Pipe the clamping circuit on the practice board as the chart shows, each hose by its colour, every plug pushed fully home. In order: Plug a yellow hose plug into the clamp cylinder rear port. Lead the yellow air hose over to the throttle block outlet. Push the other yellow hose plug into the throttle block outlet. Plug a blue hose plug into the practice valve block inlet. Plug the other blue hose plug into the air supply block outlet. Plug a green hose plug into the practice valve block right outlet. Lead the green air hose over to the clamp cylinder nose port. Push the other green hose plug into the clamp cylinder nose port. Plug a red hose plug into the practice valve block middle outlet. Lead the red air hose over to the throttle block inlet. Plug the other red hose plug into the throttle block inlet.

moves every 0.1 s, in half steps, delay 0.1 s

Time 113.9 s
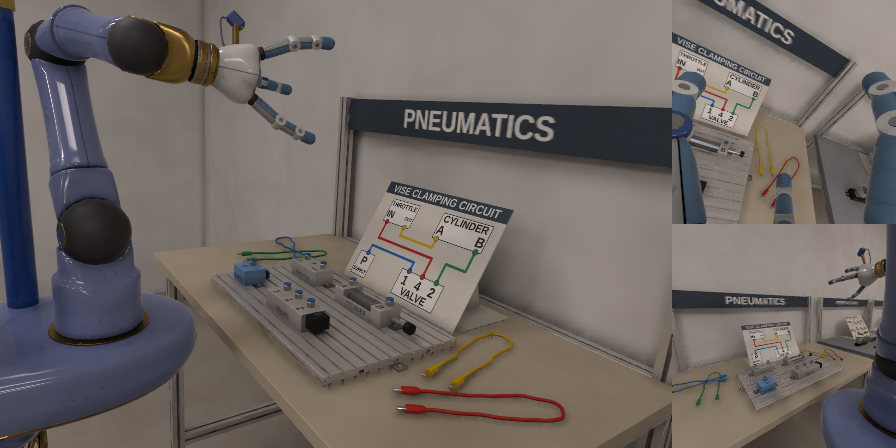C513 R487495458586516548549502413142t500418647i571541647m429541647e375483484

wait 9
R500500500500500502500
R500498500497502508500t500506500i495497500m505497500
R502498500494502517500t500512500i490494500m510494500
R504496502489502524500i490494500m510494500
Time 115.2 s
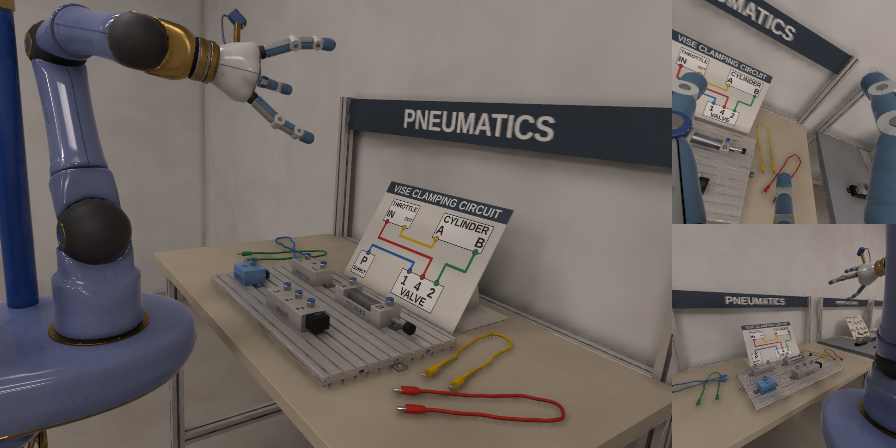C513 R487495458586520547548503412141t500421647i568539647m432539647e375483485

R506496501485504530500t500509499i491495499m509495499
R506496501482506536500t500506500i491495500m509495500
R508496501479506541500t500506500i490495500m510495500e531492504
R514494502473508546500t500506500i490494500m510494500e542488499
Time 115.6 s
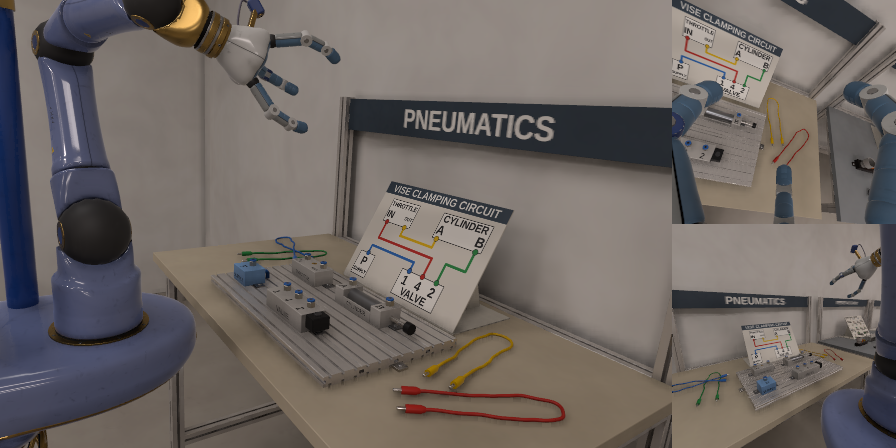C513 R488495458580544541544504410114t500433647i556532647m444532647e378482485

R521494504471510548500t500507500i490494500m510494500e549484492
R527496505470514550500t500507500i490494500m510494500e558480481
R535498504468516552500t500508500i490494500m510494500e569478468
R553498506468520550500t500508500i490494496m510494496e584476446
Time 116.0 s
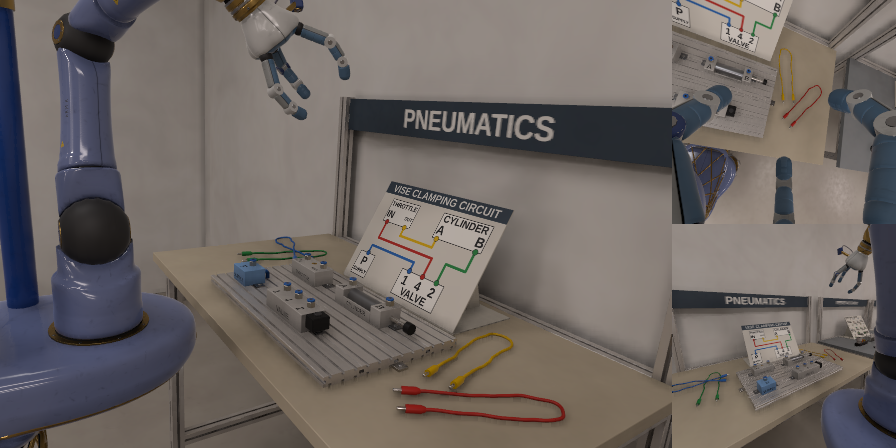C513 R492496458560577522536499407091t500442647i544525647m456525647e388479483

R573498505473524544500t500509500i490494492m510494492e595472402
R591498503485524526500t500509500i489494488m510494489e596478356
R603494500499524508500t500509498i490494489m510494489e604496324
R615496502510524497500t500511493i490495493m510494493e626524344
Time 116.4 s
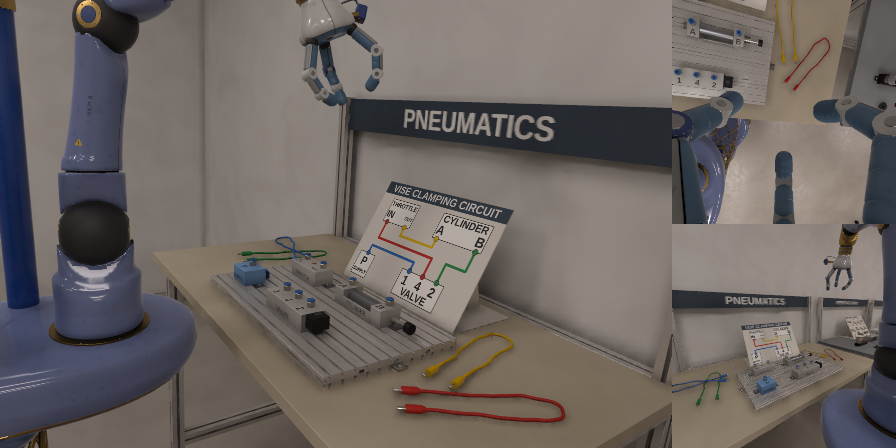C513 R507496458539592501521492403063t500452647i531518638m469518638e407473463

R630506509511524495500t500512489i491495497m509495496e647544412
R628532513511524495500t500513488i494497499m508496499e631550468
R614556513512522497500t500511492i495497500
R592582507512518501500t500508496i497498500
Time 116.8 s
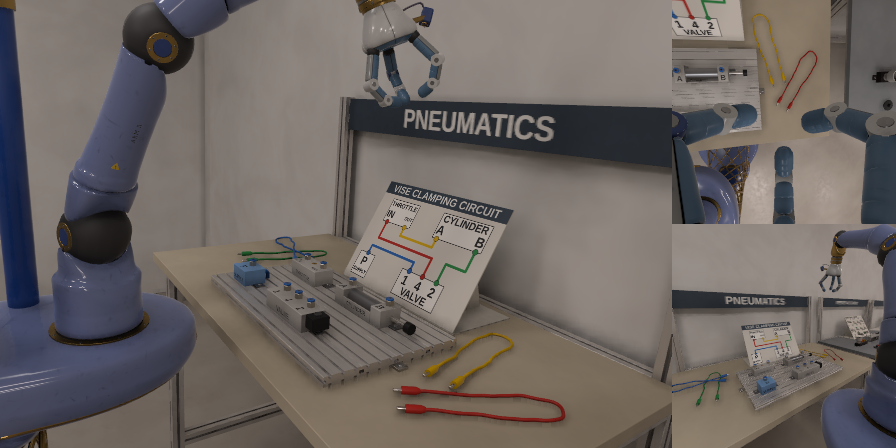C513 R532499458540591502503501400038t500467635i521512633m479512633e435481441

R569602506511514507500t500506499
R549616506510510513500t500505500
R533624506506508517500t500502501
R523628505504506518500t500503500e534530482
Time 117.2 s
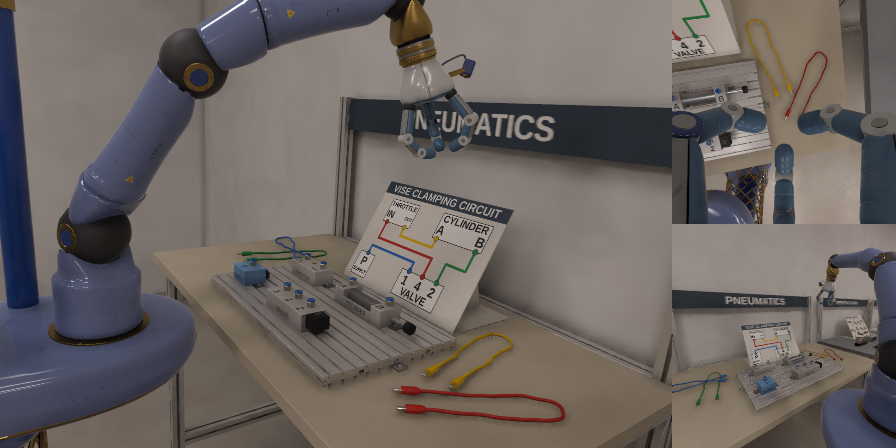C513 R545520459534594505492508401030t500475633i519511633m481511633e449489439

R518626502502506518500e536534482
R514626500500506520500e539536487
R510628503498506520500e541538493
R508626503498504518500t500501500e541542493
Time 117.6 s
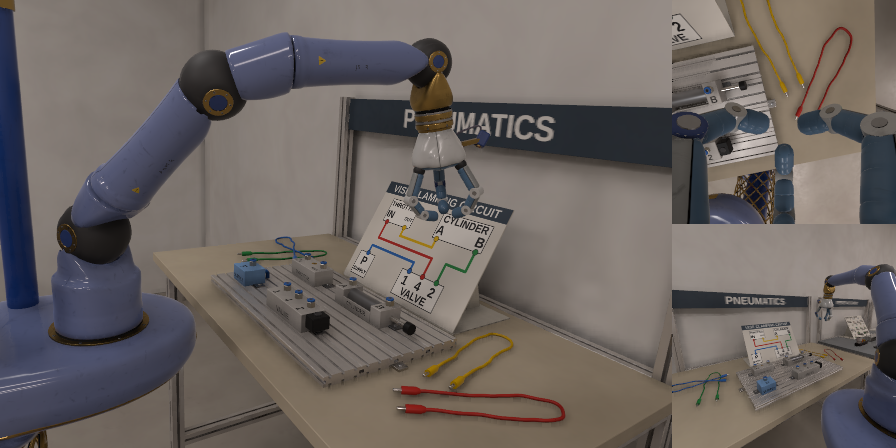C513 R549547459521598505486508401028t500477633i519511633m481511633e457496436

R506624501498504516500e542546495
R506622499498504516500
R504618503498504514500
R502608502497504512500
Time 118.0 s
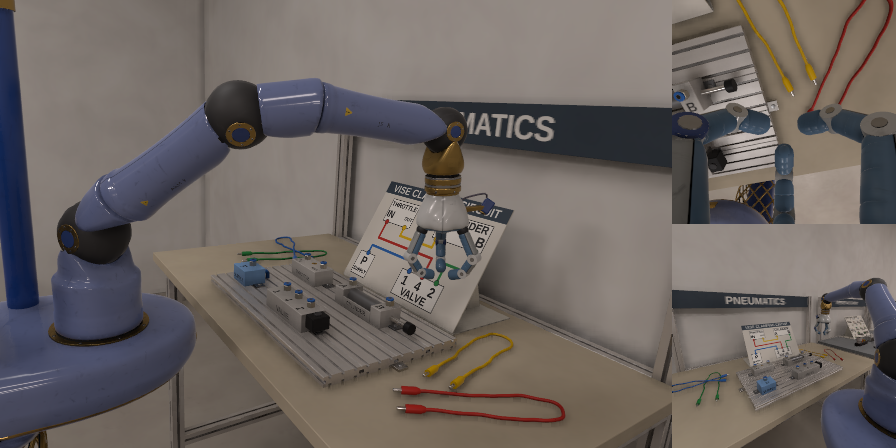C513 R550573459508600503482504402028t500478633i519511633m481511633e466506435

R500596500497502508500
R502584500497502506500e524538497
R502572502498502504500
R500558500498502504500
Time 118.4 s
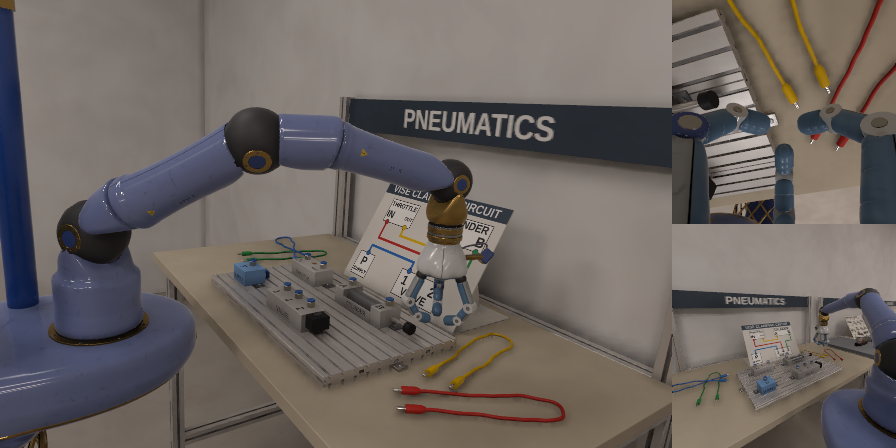C513 R550592459501600501480501402028t500478633i519511633m481511633e472515436

R498544500
R500528500
hold
hold
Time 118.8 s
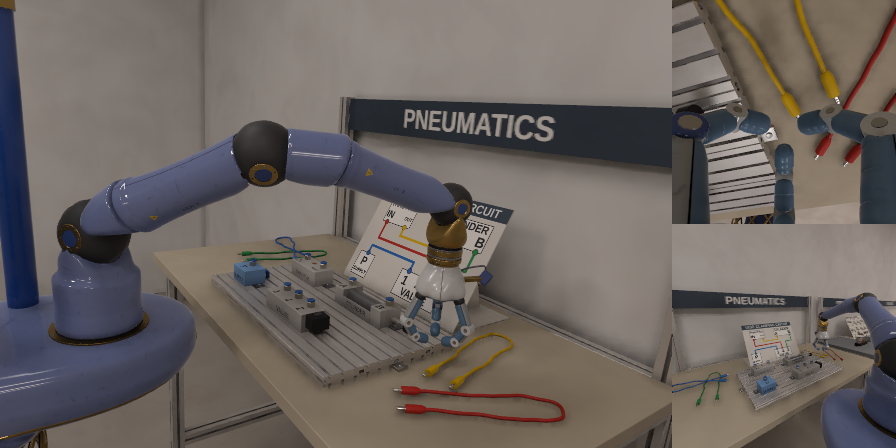C513 R550601459500600500479500402028t500478633i519511633m481511633e475519436

hold
R498512500
R498524498498500498500
R498532498496500497500
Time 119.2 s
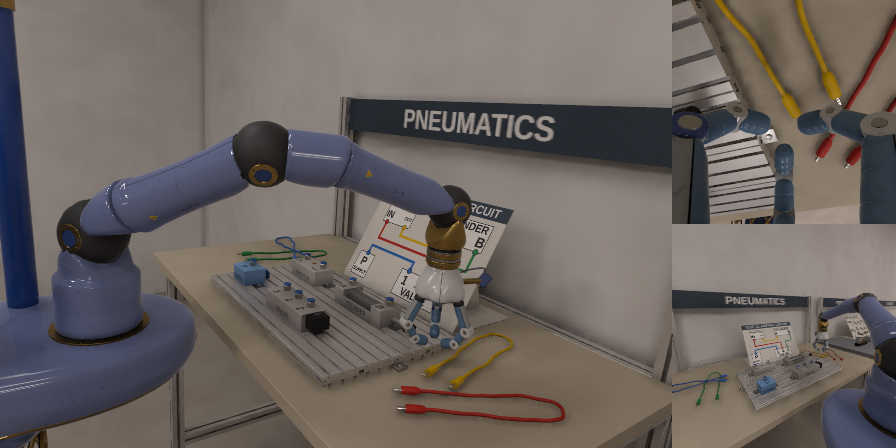C513 R550602459500600500479500402028t500478633i519511633m481511633e475519436

R496536498496498497500
R496538498496498497500
R498536498496498497500
R500532498e505514495
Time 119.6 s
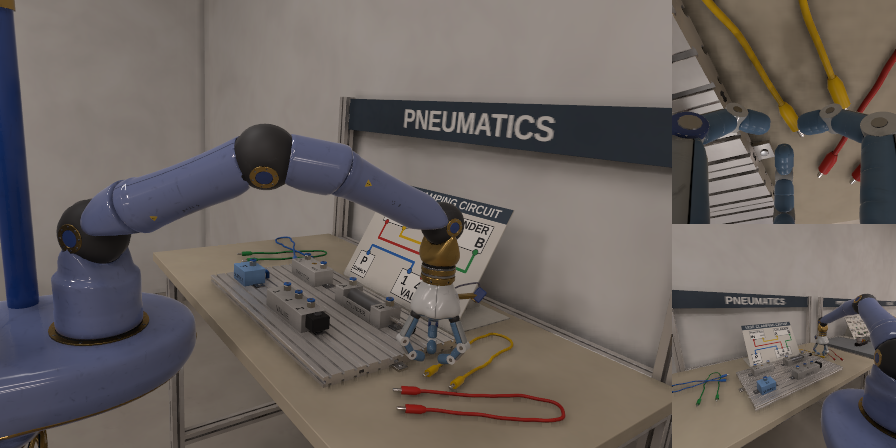C513 R550610458502600497480497402028t500478633i519511633m481511633e475520436

R500528500
R500522498
R500516500
R500508500
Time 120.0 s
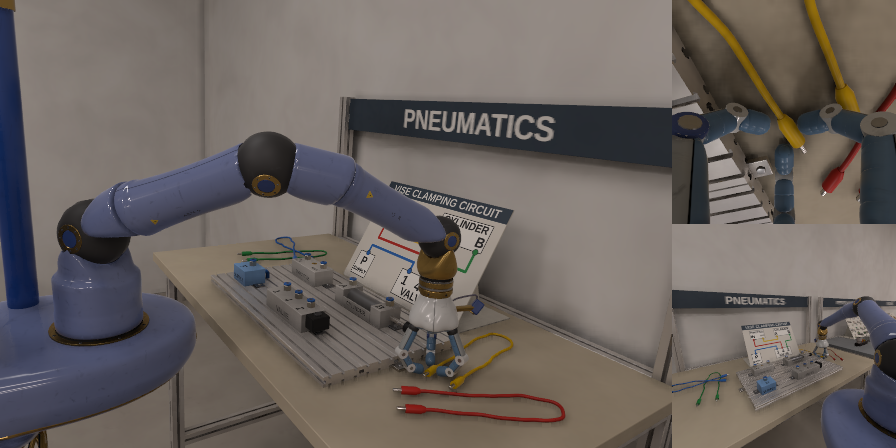C513 R549616458503600496480497402028t500478633i519511633m481511633e476523435

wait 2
R500502498t500504500i495497500m504497500
R500504498
Rt500504500
Rt500503501i499500500
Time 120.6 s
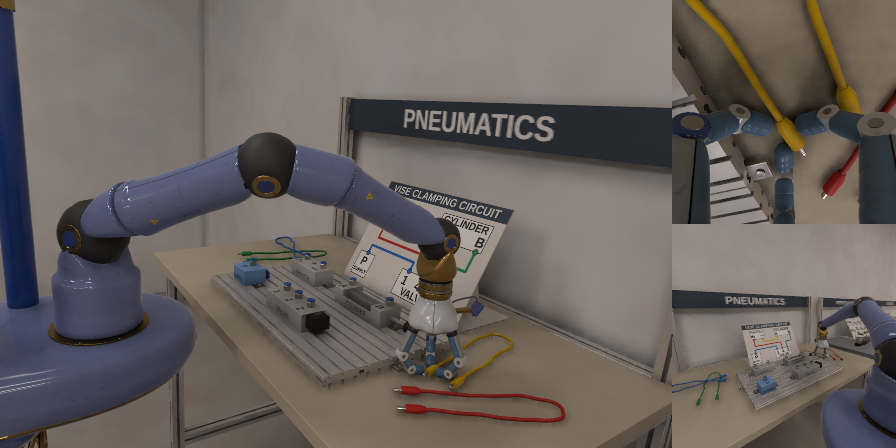C513 R549616458503600496480497402021t500481632i516509633m484509632e477523435

R502504500t500503501m499501501
Rt500500499i496498498m502499499
R500504498t500502497i491495494m508496495
R500504498t500506495i486492490m513493491
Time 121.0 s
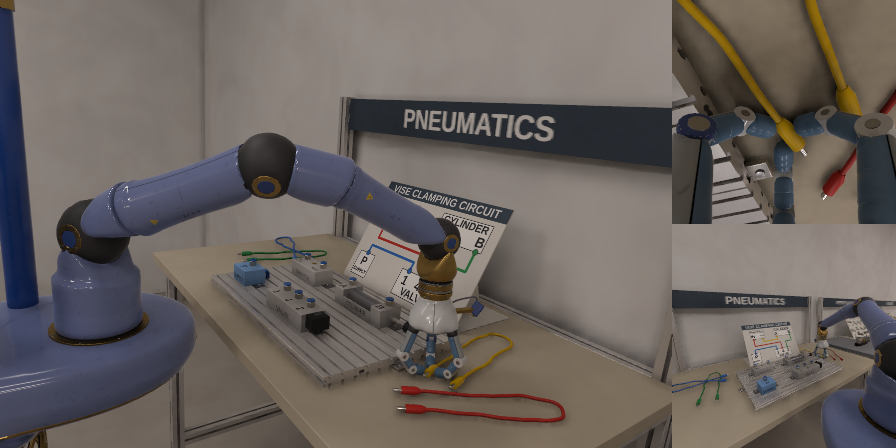C513 R550616458503600496480497402018t500484632i515509633m484509632e477523435

Ri487492491
Rt500507496i487492491m511495493
Rt500507497i486492491m510497495
hold
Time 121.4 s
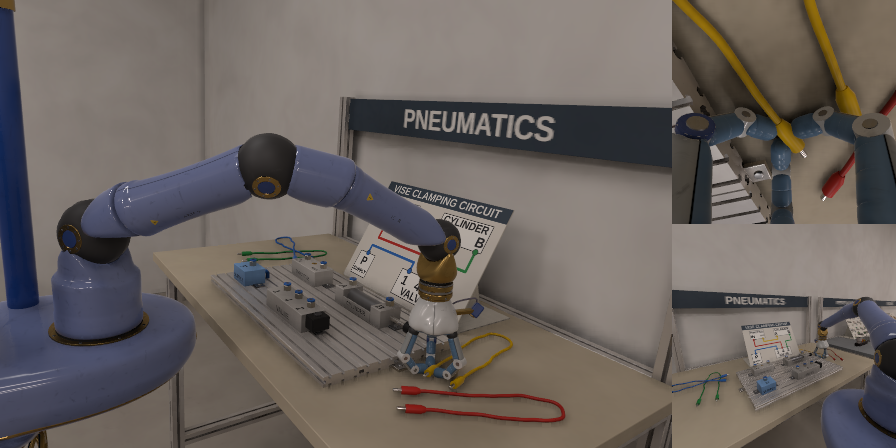C513 R550617458503600496480497402012t500485630i514508631m488503629e477523435

hold
Rt500507496i486491491m510498495
R500500500
R500498500t500507496
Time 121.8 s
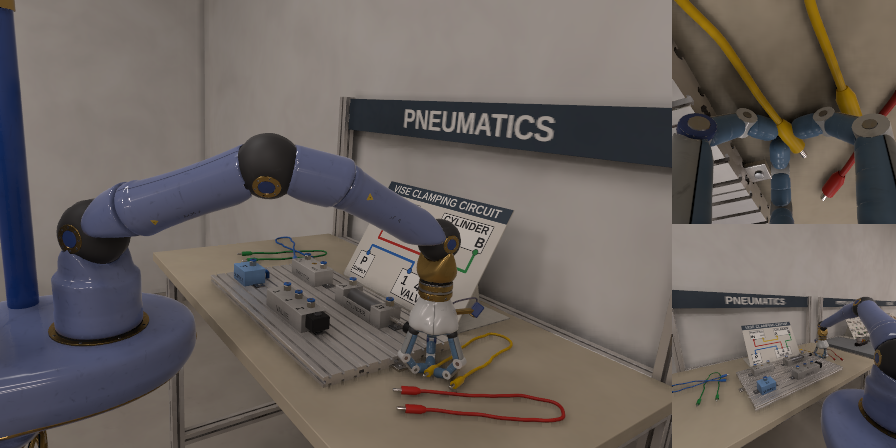C513 R550616458503600496480497402011t500486630i513508632m489502629e477523435

R500498500
R500496500
R500496500t500507496i485490490m511498494
R500496500
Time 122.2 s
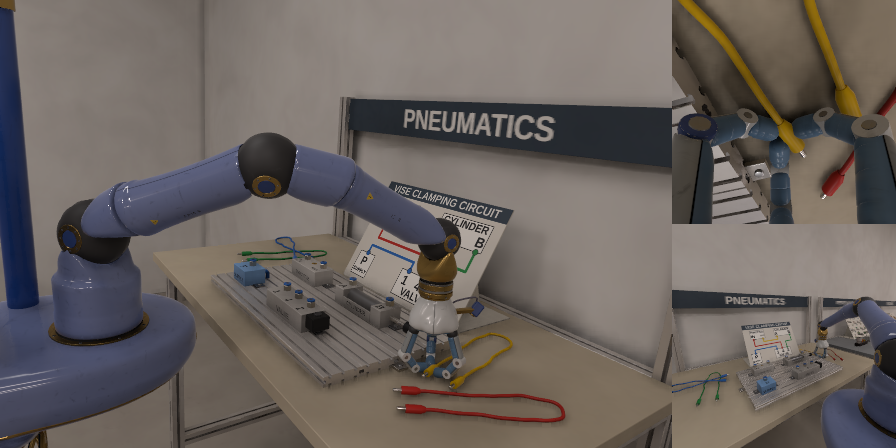C513 R550616458503600496480497402011t500487630i513509632m489501629e477523435

R500496500
R500496500
R500496500
hold
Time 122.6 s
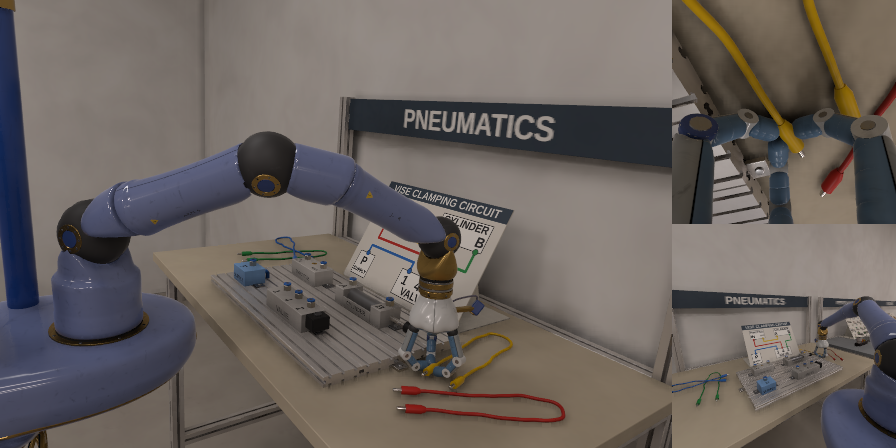C513 R550615458503600496480497402010t500487630i513509633m490500629e476523435

hold
hold
R500488500
R500474500
R498458502
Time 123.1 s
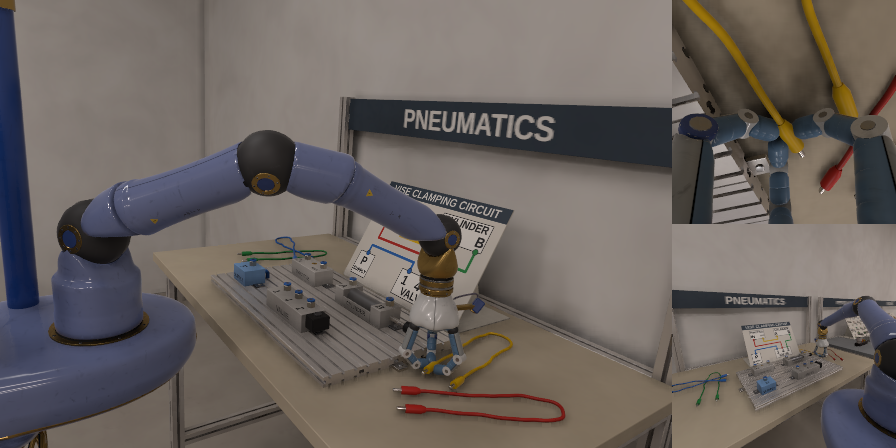C513 R550614458503600496480497402010t500487630i513509633m490500629e476522435

R498448502
R497436506502500500500t500508496i485489489
R495424509504498500500e481470494
R492412515510496497500e474462487
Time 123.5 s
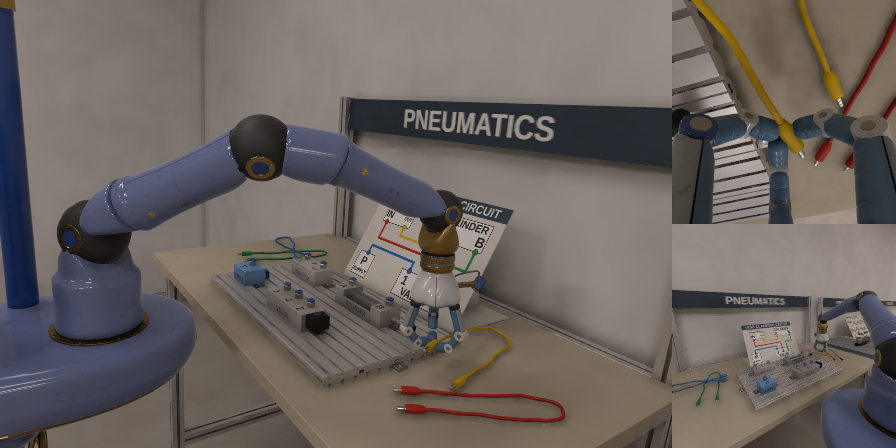C513 R549602459504600497481498402009t500488630i512510633m490500629e474517436

R488404522515496494500e466456482
R482404536523496489500
R476410551529494487500
R466426569532492484500
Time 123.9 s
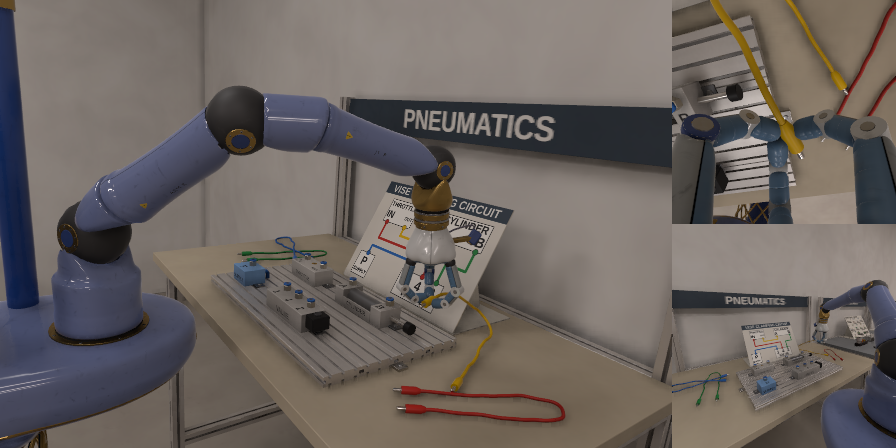C513 R546582465510599509484511402009t500488631i512511633m490499629e466508433

R460448583536492484500e450462466
R455470594538492483500e453472461
R453484598540492481500e459482463
R454494600540492481500e468490466
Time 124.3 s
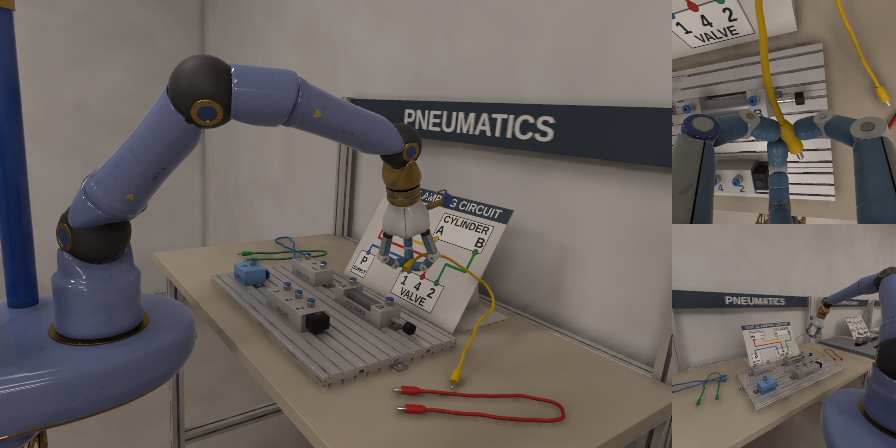C513 R538573484521592534493536407009t500488631i512511634m490499629e456499427

R451498598538492479500e478498468
R452502600538492479500e486506469
R452504600538494479500e499514472
R453508598538494479500
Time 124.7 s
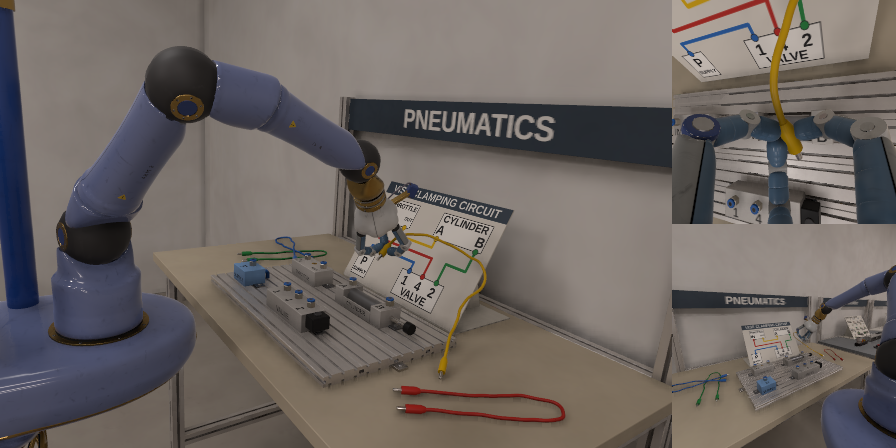C513 R529572505531576557505558419009t500489631i511511633m490499629e450497422

R455512596538492477500t500507496i485487488m511501495
R458522588535492476500
R465530575532494478500
R472538554522496483500
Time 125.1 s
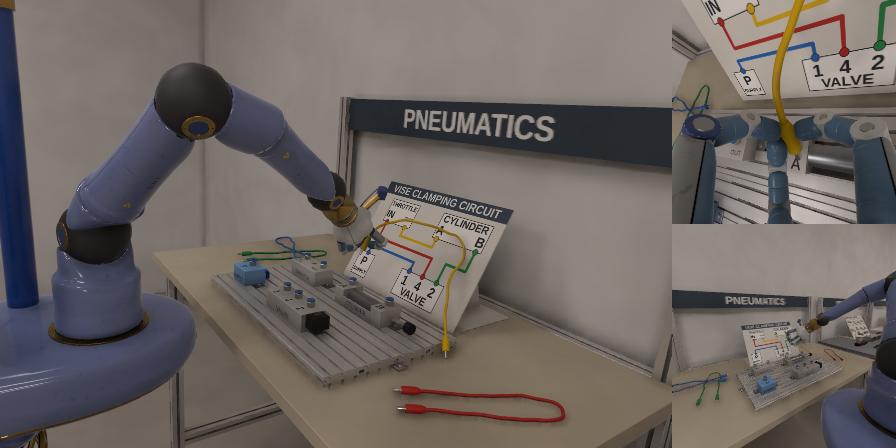C513 R520575525539555574519574436009t500489631i511511634m490499629e454502419

R480544537513496488500
R488542522
R495536511502498496500
R498520504
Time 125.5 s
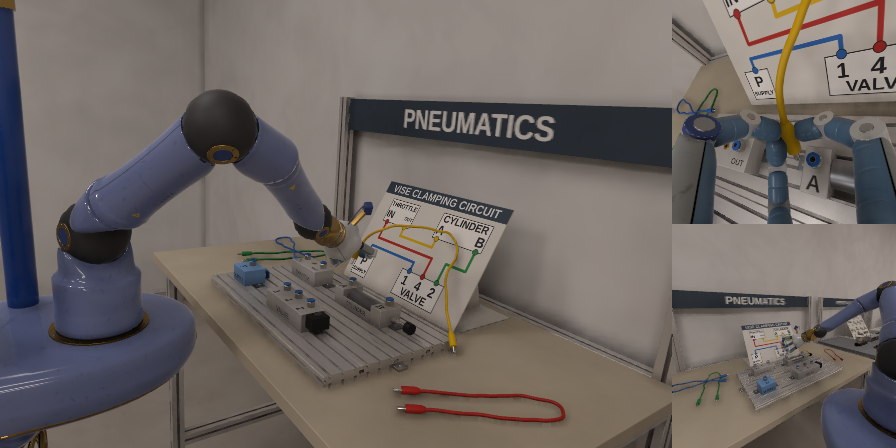C513 R517583532540546579526577442008t500489631i510512634m490498629e462510420

Rt500507495i487485487m511502495
hold
R500500498
hold
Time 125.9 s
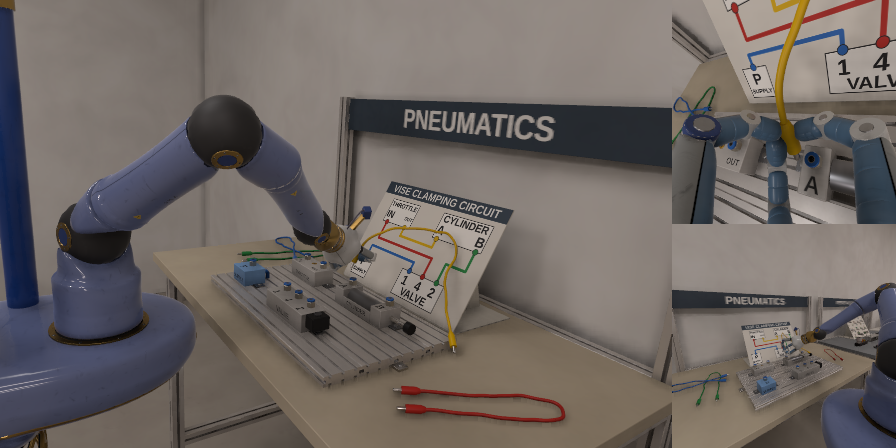C513 R517585532540545579527577442008t500489631i510512634m490498629e464511421

R500500500
hold
R500502500
R506512499
R512522499
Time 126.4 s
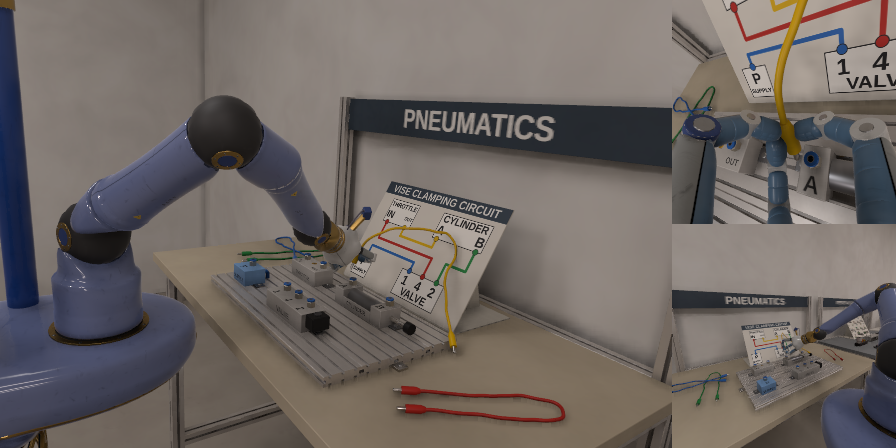C513 R517585532540545579527577442008t500489631i510512634m490498629e464511421

R510524499
R504522500
R500518498
R500514498
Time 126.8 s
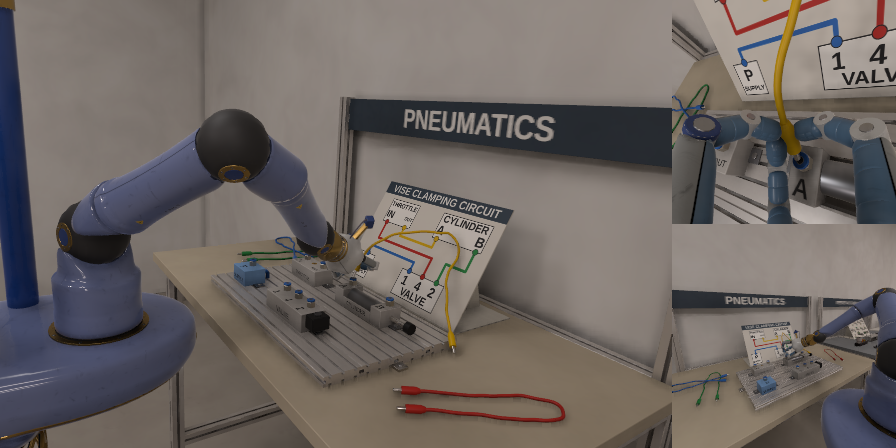C513 R519590532540545580527577442008t500489631i510512634m490498629e467515420

R493508495i487484487m511503495
R487502491
R483502490e490488497
R483504490
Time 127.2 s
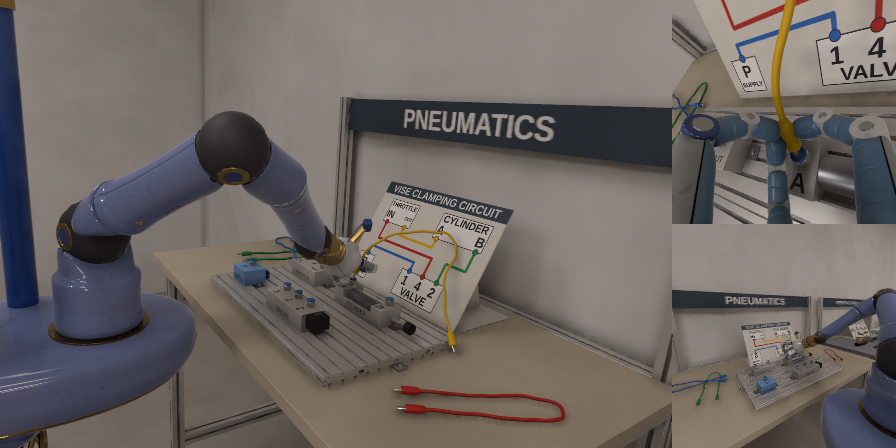C513 R518591531541545579527577442008t500488631i512509634m491497629e467516420

R483504490
R483506490
R485508494i482489486m510504495
R490510499
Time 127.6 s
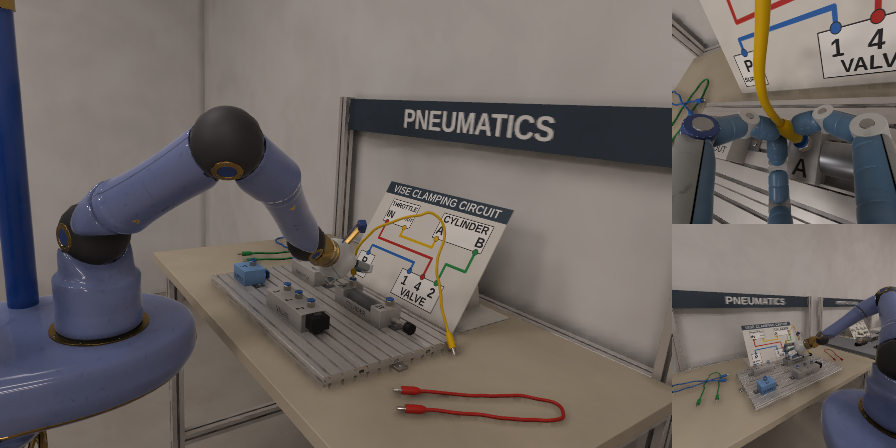C513 R515591529541545579527577442009t500488631i515507635m492498629e465515419

R496512502m510500494
R502512502
hold
R500506500
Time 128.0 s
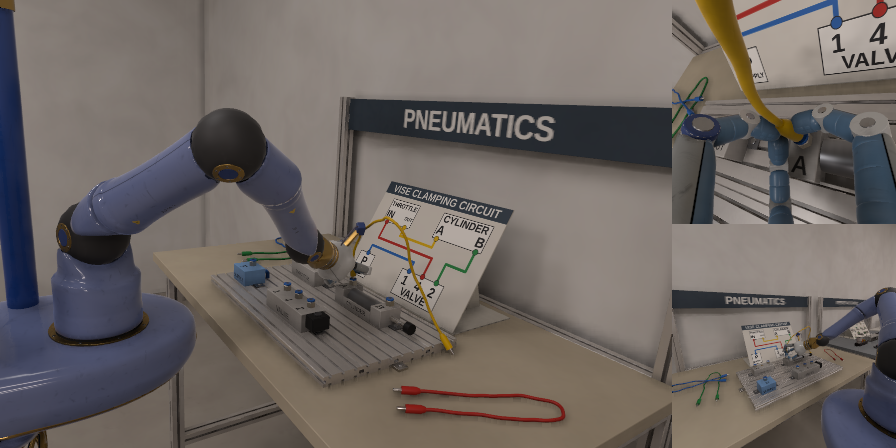C513 R514593529541545580527577442008t500488631i515506634m492499629e466515419

hold
R498506500
hold
hold
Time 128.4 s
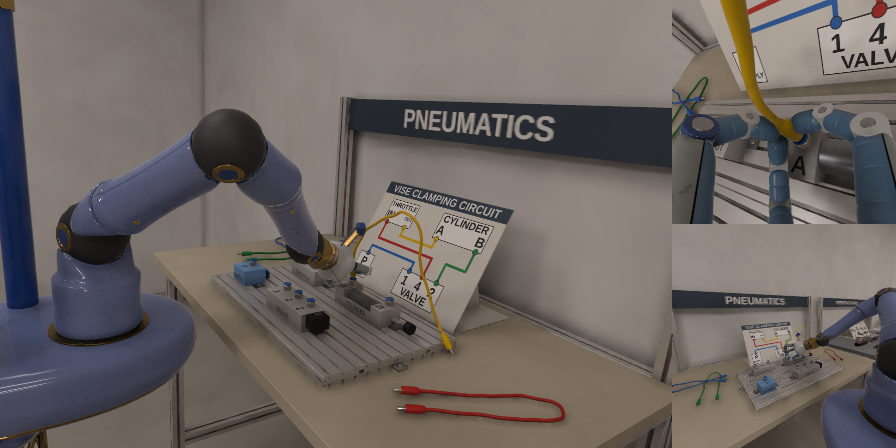C513 R514593529541545579527577442009t500488631i516507634m492499629e466515419

hold
hold
R500506502493500505500t500513492i474488480m515497488
R500508502485500510500t500516489i471486475m519495484
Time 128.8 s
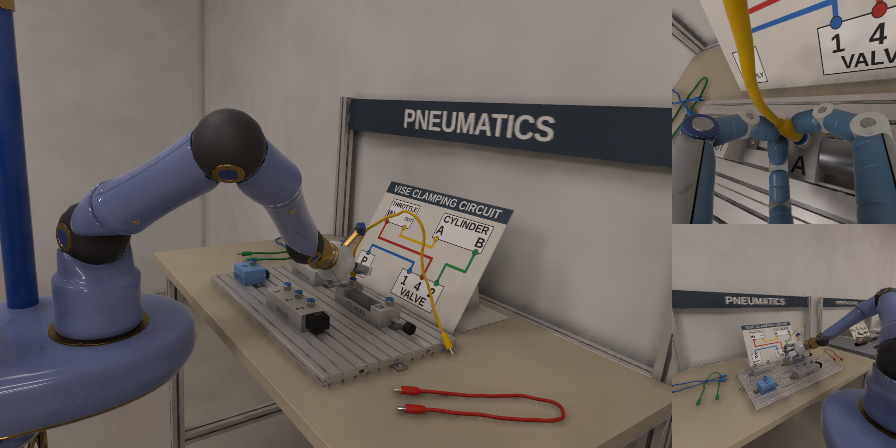C513 R515593529541545579527577442009t500488631i516507634m492498629e466515419

R498510504479500511500
R498514502479500511500i471485475
R498518500483500510500
R498522500489500509500
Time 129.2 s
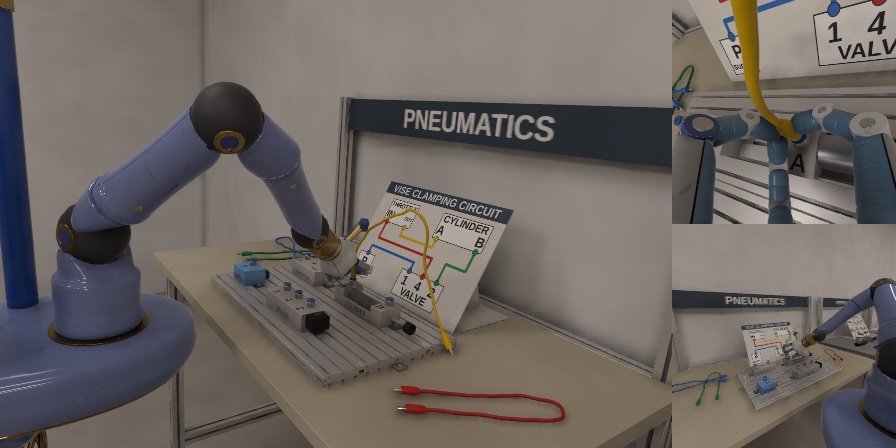C513 R515594529538558573523570433008t500488630i516506634m492498629e463507427

R498524500
R498520500
R498520500
R498520500
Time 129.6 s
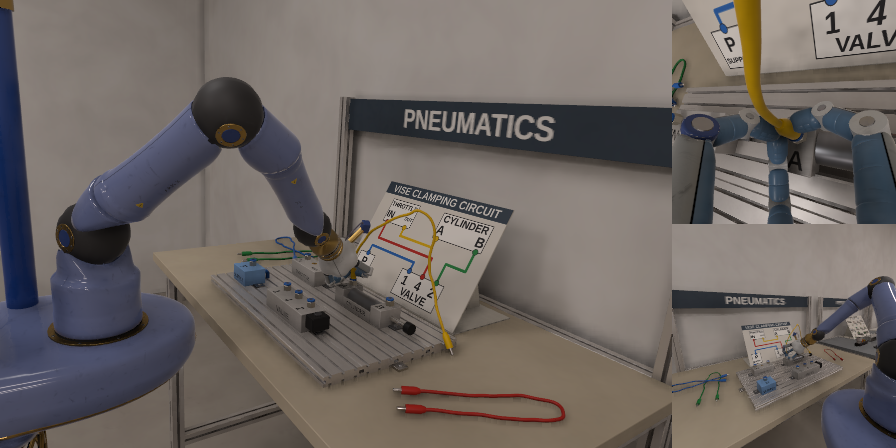C513 R515595529537560571521569431008t500488630i517505633m493498629e463505430

hold
hold
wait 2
R498508502
R498502502
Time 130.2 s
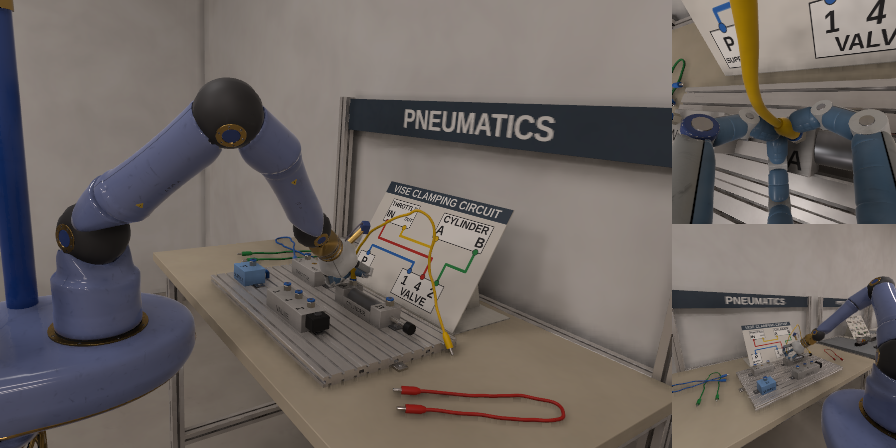C513 R515596529537560571521569430009t500488630i517504633m493497629e463505430

R498498502498500502500
R498496500
hold
Rm519495482
